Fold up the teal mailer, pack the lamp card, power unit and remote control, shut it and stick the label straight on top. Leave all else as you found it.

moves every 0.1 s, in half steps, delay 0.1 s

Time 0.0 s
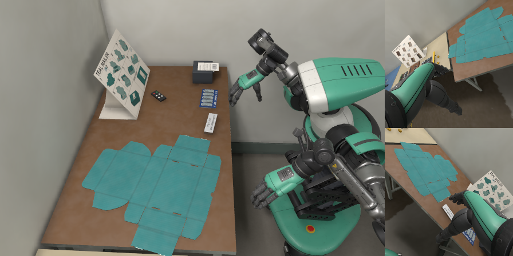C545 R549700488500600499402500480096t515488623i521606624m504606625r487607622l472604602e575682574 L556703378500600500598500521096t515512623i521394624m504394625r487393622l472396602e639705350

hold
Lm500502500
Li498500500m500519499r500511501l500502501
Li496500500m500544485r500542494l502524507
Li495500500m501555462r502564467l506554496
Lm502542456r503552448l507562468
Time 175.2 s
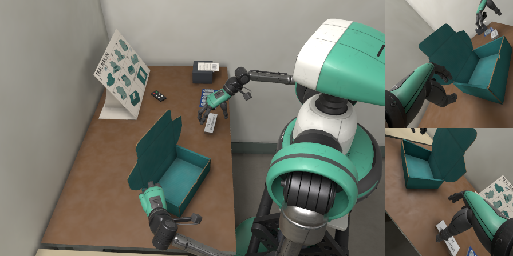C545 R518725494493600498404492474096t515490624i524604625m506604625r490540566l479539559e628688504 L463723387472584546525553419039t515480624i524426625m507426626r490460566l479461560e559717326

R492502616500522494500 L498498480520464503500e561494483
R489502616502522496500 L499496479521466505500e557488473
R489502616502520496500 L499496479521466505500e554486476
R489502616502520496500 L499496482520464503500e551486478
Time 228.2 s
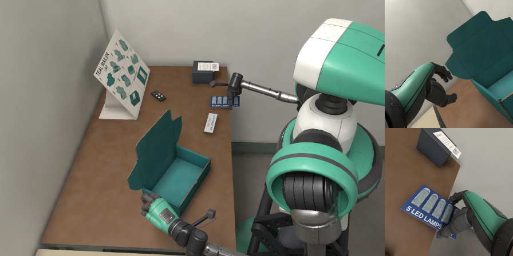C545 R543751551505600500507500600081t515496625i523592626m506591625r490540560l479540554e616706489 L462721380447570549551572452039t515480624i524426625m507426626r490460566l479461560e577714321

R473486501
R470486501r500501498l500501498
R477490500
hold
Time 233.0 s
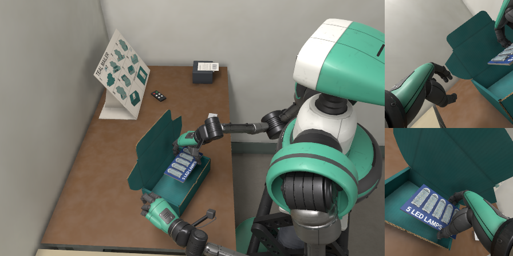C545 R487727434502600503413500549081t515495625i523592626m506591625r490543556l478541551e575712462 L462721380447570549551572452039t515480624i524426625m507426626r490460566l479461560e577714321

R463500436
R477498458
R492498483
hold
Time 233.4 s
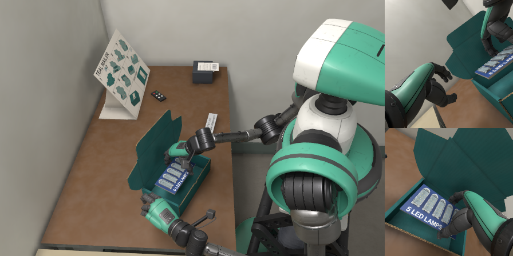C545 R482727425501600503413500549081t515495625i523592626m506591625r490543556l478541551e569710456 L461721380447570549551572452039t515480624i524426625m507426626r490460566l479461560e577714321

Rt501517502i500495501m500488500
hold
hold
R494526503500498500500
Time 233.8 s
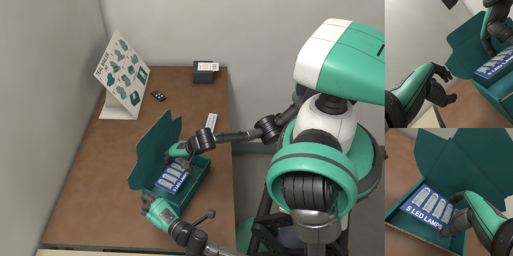C545 R482727425501600503413500549081t515496625i523592626m506591626r490543556l478541551e569710456 L462721380447570549551572452039t515480624i524426625m507426626r490460566l479461560e577714321

R490552507501498499500e508504511
R491568508501498499500
R491564505501498499500
R494564503
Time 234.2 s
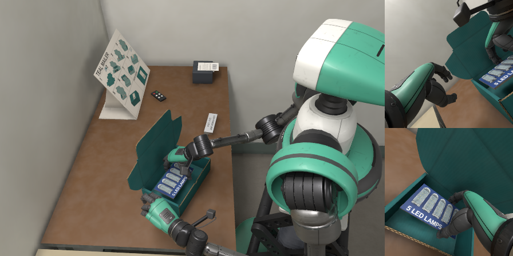C545 R480740427502600504412500547081t516496625i523592626m506591626r490543556l478541551e571711457 L462721380447570549551572452039t515480624i524426625m507426626r490460566l479461560e577714321

R497560500
R500546500
R500530500
R500520500
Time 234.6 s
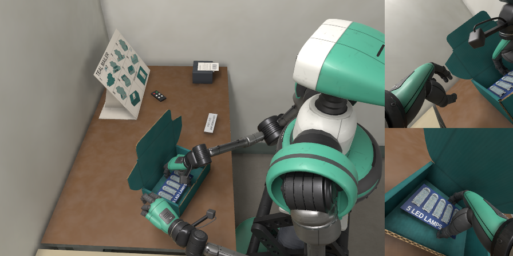C545 R479749427503600504412500547081t516496625i523592626m506591626r490543556l478541551e573712457 L462721380447570549551572452039t515480624i524426625m507426626r490460566l479461560e577714321

R500518500
R500510500
hold
hold
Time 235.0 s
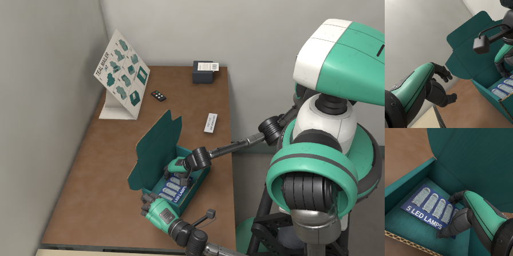C545 R479752427502600504412500547081t516496625i523592626m506591626r490543556l478541551e574713457 L462721380447570549551572452039t515480624i524426625m507426626r490460566l479461560e577714321

R500504500
R500506500
hold
R501506501
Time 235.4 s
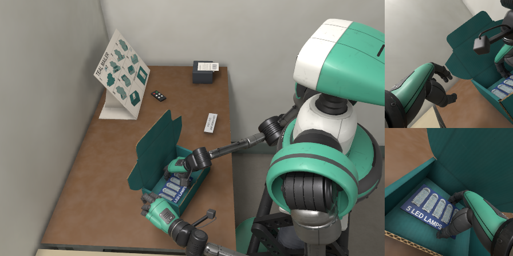C545 R479752427502600504412499547081t516496625i523592626m506591626r490543556l478541551e574713457 L462721380447570549551572452039t515480624i524426625m507426626r490460566l479461560e577714321

Rt499516502
hold
R501506501500500497500t499512502i500496500m500492500
Rt500504501i500499500m500497500
R500504500t500499500i500501500m500501500
Ri500502500
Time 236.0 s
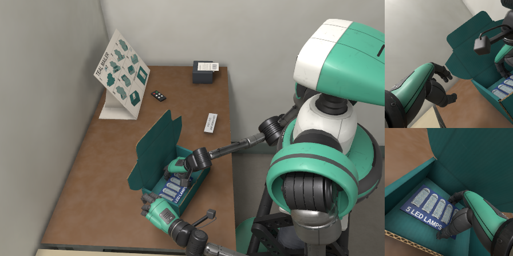C545 R479752427502600505412499547084t515493625i523592626m506591626r490543556l478541551e574713457 L462721380447570549551572452039t515480624i524426625m507426626r490460566l479461560e577714321

Rt500499500i500503500m500502500
R501504501i500503500m500503500
Rt500497499i500505500m500508500r500499501l500499501
Rt500496499i500506500m500514500r500499502
Ri501508499m500516500r500498506l501498505
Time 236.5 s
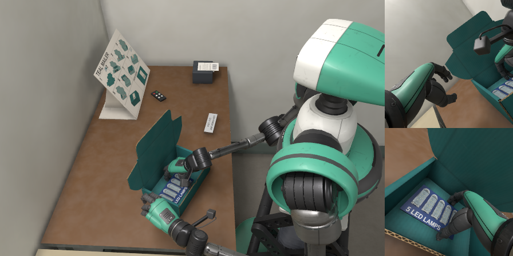C545 R480752427502600504412500547089t515491624i523597626m506594625r490543556l478541551e574713456 L462721380447570549551572452039t515480624i524426625m507426626r490460566l479461560e577714321

Rt500499500m500514499r500499504l501499504
Rt500501500m500509498r500499507l501498504
Rm500505499r500499505l501500504
R500500500m500501500
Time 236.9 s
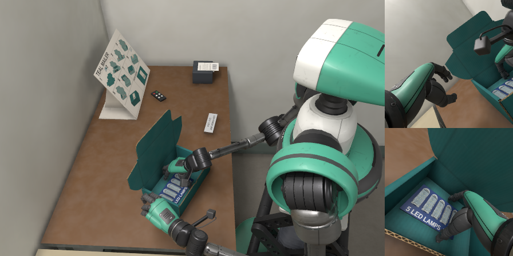C545 R480752427502600504412500547096t515489623i524603625m506610624r490541563l479539556e574713456 L462721380447570549551572452039t515480624i524426625m507426626r490460566l479461560e577714321

R500498500m500499500r500500502l500500503
Rm500497500
R499498501m500495501l500500501
R500494500m500495501
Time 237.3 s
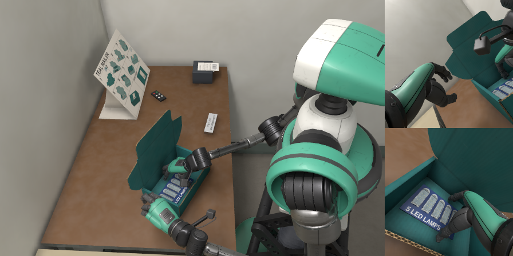C545 R479752427503600504412500547096t515490623i524604625m506608625r490540566l478539560e574713456 L462721380447570549551572452039t515480624i524426625m507426626r490460566l479461560e577714321

R500478500
R501458499m500498500
R506434497499500501500e491494508
R511418495496500501500
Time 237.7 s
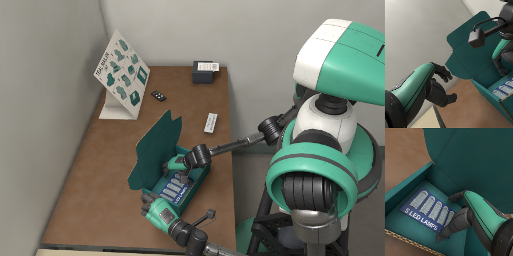C545 R480744427502600504412500547096t515490623i524604625m506604625r490541566l479539560e573712457 L462721380447570549551572452039t515480624i524426625m507426626r490460566l479461560e577714321

R516406493494500503500
R516406493494500503500
R513438496496500501500
R506476497
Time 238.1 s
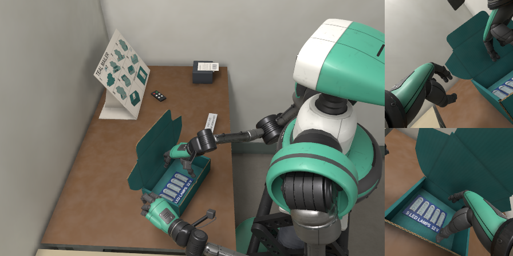C545 R483727425500600500412500547096t515490623i524604625m506604625r490541566l479539560e571711457 L462721380447570549551572452039t515480624i524426625m507426626r490460566l479461560e577714321

R500498500
hold
hold
hold
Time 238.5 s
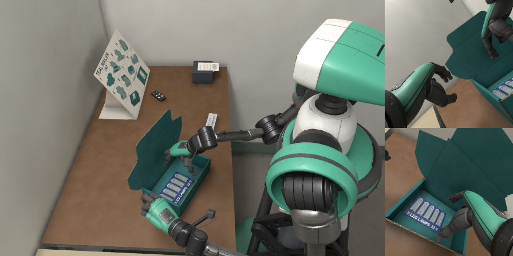C545 R483727425500600500412500547096t515490623i524604625m506604625r490541566l479539560e571711457 L461721380447570549551572452039t515480624i524426625m507426626r490460566l479461560e577714321

R523498542500496500500t500507501i500495500m500494500
R546496583500492500500t500513501i500489500m500488500e551508579
R561496607500492500500m500488500e569504598
R561496607500492500500i500494498m500489500e575498589
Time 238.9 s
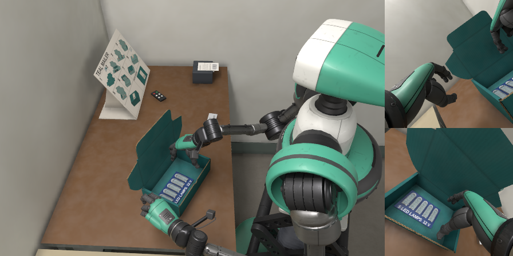C545 R490726438500600500410500544078t515500626i524593626m506594625r490541566l479539560e579712469 L461721380447570549551572452039t515480624i524426625m507426626r490460566l479461560e577714321

R560498606500492500500i500499499m500495500e582494580
R559498604500492500500t499502498i500496500m500497500
R557496603500492500500t500505500i500491500m500494499r500500499l500500499
R557496603500492500500t500501500i500497500m500499500r500499500l501500500
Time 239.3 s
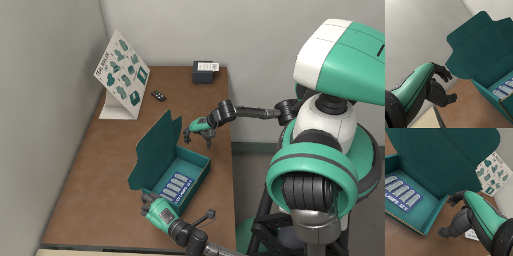C545 R503726459500600500408500538067t515505625i524588625m506587625r490541566l478539560e597710484 L461721380447570549551572452039t515480624i524426625m507426626r490460566l479461560e577714321

R559496604501492499500t500509500i500496500m500496500r500500499
R557498606500492497500t500499500i500502501m500503501r500500501
R549498603500490500500i500501500
R535498600500490500500i500502500
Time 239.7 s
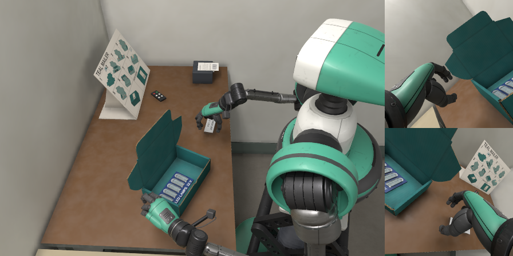C545 R514725481500600500405500532064t515508625i524587626m506587625r490540566l479539560e617701496 L462721380447570549551572452039t515480624i524426625m507426626r490460566l479461560e577714321

R518500594500490500500
R502504589500490500500
R491506586500490500500
R486506580500490500500
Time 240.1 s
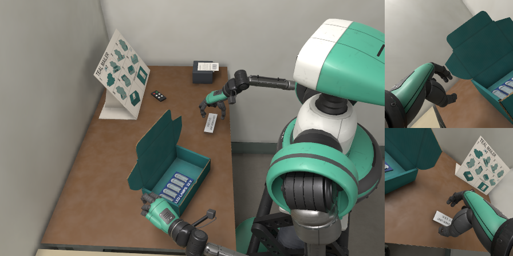C545 R516726499500600499403500525066t515506625i524587625m506588626r490540566l479539560e623693502 L462721380447570549551572452039t515480624i524426625m507426626r490460566l479461560e577714321

R488502553
hold
hold
hold
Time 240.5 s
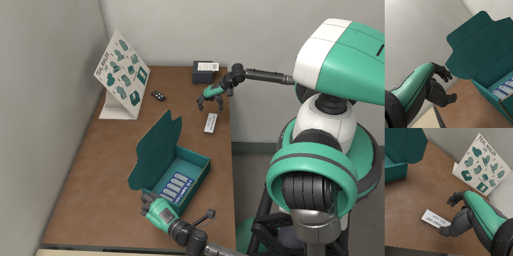C545 R515726506500600499403500523066t515506625i524587625m506588626r490540566l479539560e622691503 L462721380447570549551572452039t515480624i524426625m507426626r490460566l479461560e577714321

hold
R503546511
R505590523
R508598523
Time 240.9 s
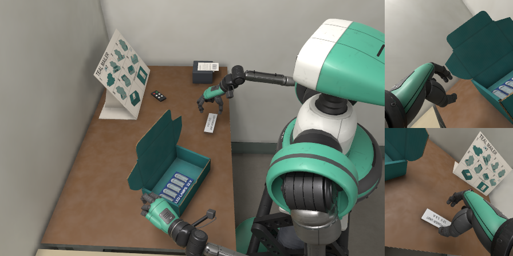C545 R515735508500600499403500523066t515506625i524587625m506588626r490540566l479539560e624693501 L462721380447570549551572452039t515480624i524426625m507426626r490460566l479461560e577714321

R507574516
R503552509
R501538501
R500528500
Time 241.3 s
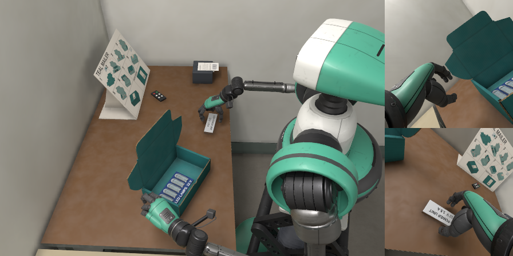C545 R516747510500600499403500522066t515506625i524587625m506588626r490540566l479539560e624696499 L462721380447570549551572452039t515480624i524426625m507426626r490460566l479461560e577714321

R501526499
R500516500
R500506500
hold
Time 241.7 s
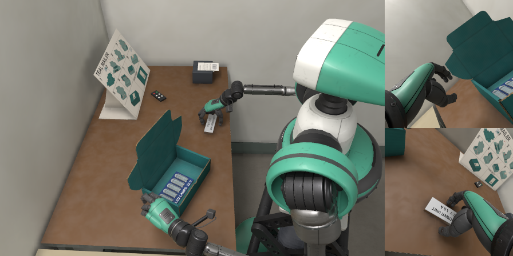C545 R516751510500600500403500522066t515506625i524587625m506588626r490540566l479539560e624697498 L462721380447570549551572452039t515480624i524426625m507426626r490460566l479461560e577714321

hold
Rt500503500i500495500m500495500
hold
R500500500t500503500i500495500m500495500
Rt500503500i500495500m500495500
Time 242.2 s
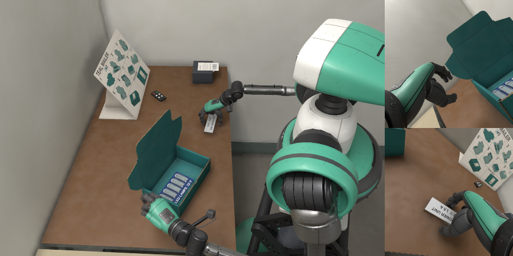C545 R516750510500600500403500523059t515509625i524583625m506583626r490540566l479539560e624697498 L462721380447570549551572452039t515480624i524426625m507426626r490460566l479461560e577714321

Rt500503500i500495500m500495500
Rt500503500i500495500m500495500
Rt500503500i500495500m500494500
Rt500504500i500495500m500494500
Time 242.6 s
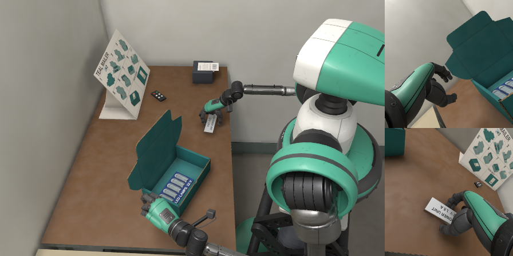C545 R516751510500600500403500523050t515512625i524577625m506577626r490540566l479539560e624697498 L462721380447570549551572452039t515480624i524426625m507426626r490460566l479461560e577714321

Rt500504500i500495500m500494500
Rt500504500i500495500m500494500
Rt500505500i500495500m500494500
Rt500505500i500495500m500494500
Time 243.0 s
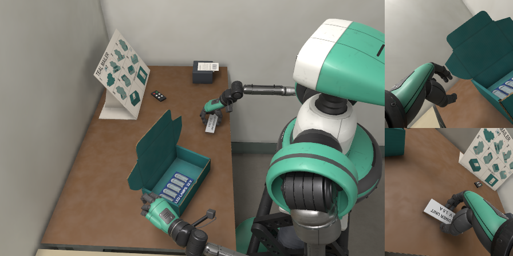C545 R516751510500600500403500523040t515516625i524571626m506571626r490540566l479539560e624697498 L462721380447570549551572452039t515480624i524426625m507426626r490460566l479461560e577714321

Rt500501499i500499499m500498499
Rt500511498i499496499m500495498r500500498l500500499
Rt501521496i499491498m500491496r500500497l500500497
Rt502528493i499488497m499487495
Ri499488497r500500497l501500497
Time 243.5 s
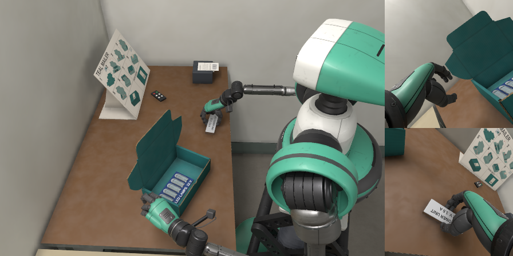C545 R516751510500600500403500523036t515518624i524569625m506569625r490540564l479539557e624697498 L462721380447570549551572452039t515480624i524426625m507426626r490460566l479461560e577714321

Rt502527494i498487497m499486495r500500497l501501497
hold
Rr500500497l500500498
Rt502527493l500500498
Rr500501497l500500498
hold
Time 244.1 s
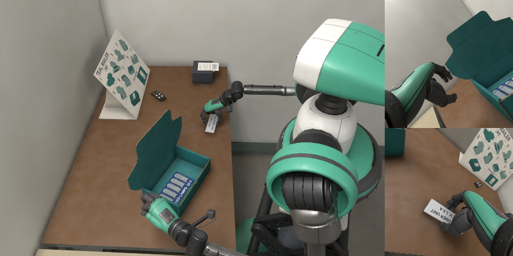C545 R516751510500600500403500523036t515518624i523569625m506569625r490540559l479540553e624697498 L462721380447570549551572452039t515480624i524426625m507426626r490460566l479461560e577714321

Rr500501498l500501498
hold
Rr500501498
hold
R500492500
R500480500t501527493r499502499l500501500
R500456500
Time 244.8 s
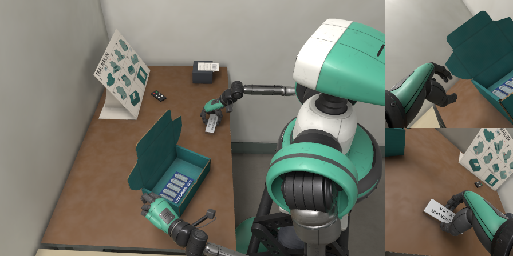C545 R516750510500600500403500523036t515518624i523569625m506569625r490542556l478541551e624696498 L462721380447570549551572452039t515480624i524426625m507426626r490460566l479461560e577714321

R500430500
R500414494500496500500
R499416484500492500500
R498434466500482500500
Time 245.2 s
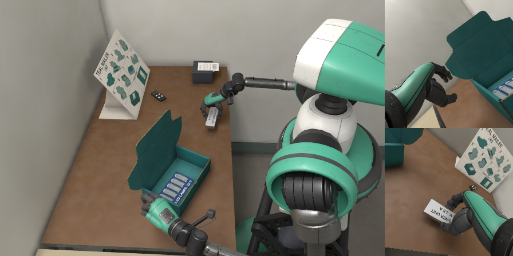C545 R516736510500600500402500521036t515518624i523569625m506569626r490543556l478542551e625691502 L462721380447570549551572452039t515480624i524426625m507426626r490460566l479461560e577714321

R497456445500470500500
R496472429500462500500
R496482424500460500500
R495484422500460500500
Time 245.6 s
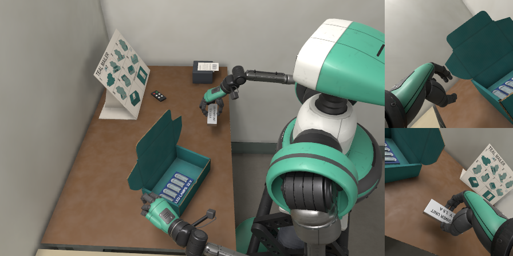C545 R515727498500600500400500500036t515518624i523569625m506569626r490543556l478542551e623689505 L462721380447570549551572452039t515480624i524426625m507426626r490460566l479461560e577714321

R495488422499460499500
R490488423499458499500
R483490425499460501500
R476492426499460501500
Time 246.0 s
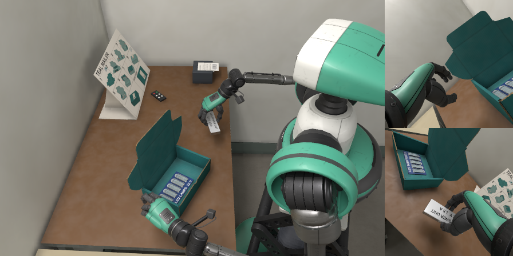C545 R513725482501600500404501471036t515518624i523569625m506569626r490543556l478542551e616691505 L462721380447570549551572452039t515480624i524426625m507426626r490460566l479461560e577714321

R470496429499462501500
R463496430500462500500
R458498430499464501500
R455500430499464501500
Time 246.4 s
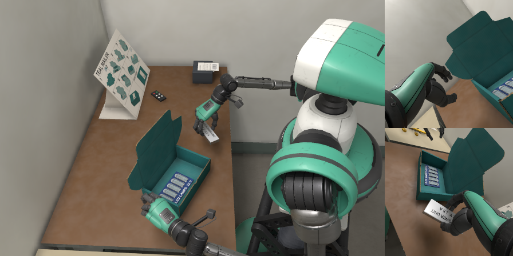C545 R507725468500600500415501447036t515518624i523569625m506569626r490543556l478542551e602696502 L462721380447570549551572452039t515480624i524426625m507426626r490460566l479461560e577714321

R456500431499464501500
R456500431500462500500
R456500431500462500500
R453500431499464501500
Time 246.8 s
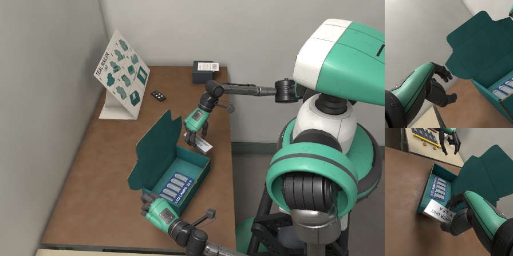C545 R497725454501600500433501426036t515518624i523569625m506569626r490543556l478542551e586698496 L462721380447570549551572452039t515480624i524426625m507426626r490460566l479461560e577714321

R453498431499464501500
R464498446499472501500
R484498471500484500500
hold
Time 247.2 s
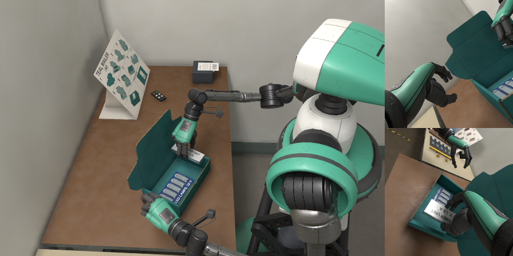C545 R489725441501600500451500413036t515518624i523569625m506569626r490543556l478542551e573698490 L461721380447570549551572452039t515480624i524426625m507426626r490460566l479461560e577714321

hold
R501498501500502503500
hold
hold
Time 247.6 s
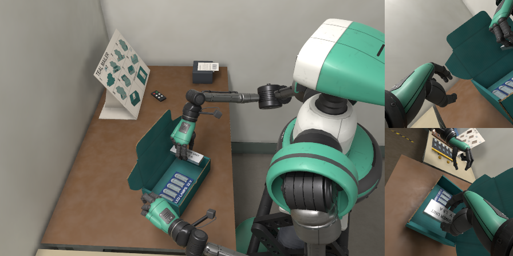C545 R489725441500600500451500413036t515518624i523569625m506569626r490543556l478542551e574698490 L462721380447570549551572452039t515480624i524426625m507426626r490460566l479461560e577714321

R492528500
R486558500
R489572500
R494568500
